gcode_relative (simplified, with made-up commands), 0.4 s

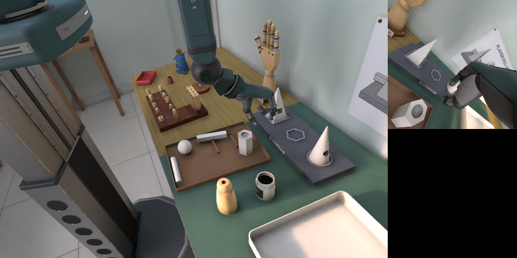R 584 -31 139, 17 -16 -97, 98 13 15, 17, tips 15 24 124, 16 69 125, 6 44 73. Camera 434 -569 602, -8 76 -65, 98 -4 -17

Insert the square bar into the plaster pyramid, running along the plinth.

G91 G1 X-52.4 Y28.7 Z-18.9 A-10.6 B-0.7 C13.4 S21.2
M100 (thumb) 0.1 -0.7 0.1
M100 (index) 0.0 2.4 0.1
M100 (middle) 0.0 -0.1 0.7
